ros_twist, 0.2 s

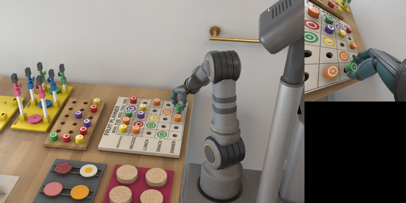R 235 -373 56, 0 0 -100, 70 -71 0, 23, tips 13 22 104, 21 58 105, 6 58 105. Base. Camera 119 970 984, 14 -82 -56, -99 -16 -1

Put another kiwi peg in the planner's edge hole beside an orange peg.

twist: {linear: {x: 0.001, y: 0.003, z: -0.003}, angular: {x: 0.00, y: 0.00, z: 0.00}}
gripper: {position: 0.009}
thumb: {thumb_x: 0.000, thumb_y: 0.000, thumb_z: 0.000}
index: {index_x: 0.000, index_y: 0.000, index_z: 0.000}
middle: {middle_x: 0.000, middle_y: 0.000, middle_z: 0.000}
cmd_vel: {linear: {x: 0.000, y: 0.000}, angular: {z: 0.00}}
